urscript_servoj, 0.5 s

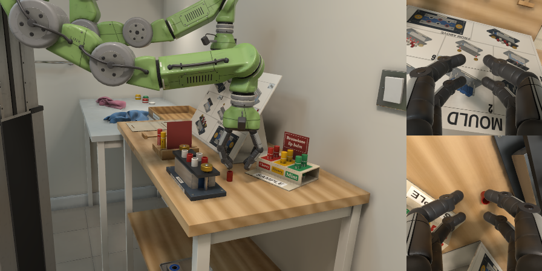R joints -14 25 25 48 138 122 -31, 601 -73 54, 0 0 -100, -100 -4 0, 28, tips 18 -22 146, 18 22 147, -18 21 147, -18 -21 146. L joints 11 -3 86 35 105 165 44, 524 281 235, 0 0 -100, -65 76 0, 23, tips 18 19 147, 18 -20 146, -18 -19 146, -18 19 146. Torso joints 819. Base. Camera 601 -901 346, -11 96 -26, 99 12 4
servoj([-0.2359, 0.4445, 0.4427, 0.8384, 2.4021, 2.1336, -0.5452]) # right
rq_move(199) # right
set_thumb([0.018, -0.022, 0.146]) # right
set_index([0.018, 0.022, 0.147]) # right
set_middle([-0.018, 0.021, 0.147]) # right
set_ring([-0.018, -0.021, 0.146]) # right
servoj([0.1869, -0.0499, 1.5052, 0.6113, 1.8281, 2.8821, 0.7725]) # left
rq_move(209) # left
set_thumb([0.018, 0.019, 0.147]) # left
set_index([0.018, -0.020, 0.146]) # left
set_middle([-0.018, -0.019, 0.146]) # left
set_ring([-0.018, 0.019, 0.146]) # left
set_torso([0.819])
set_base([0.000, 0.000, 0.0000])

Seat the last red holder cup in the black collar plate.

servoj([-0.2654, 0.4218, 0.4488, 0.9084, 2.3464, 2.2224, -0.1548]) # right
rq_move(200) # right
set_index([0.018, 0.021, 0.146]) # right
set_middle([-0.018, 0.022, 0.147]) # right
set_ring([-0.018, -0.021, 0.147]) # right
servoj([0.1869, -0.0490, 1.5044, 0.6109, 1.8282, 2.8820, 0.7726]) # left
set_middle([-0.018, -0.019, 0.147]) # left
set_base([0.000, 0.000, 0.0003])
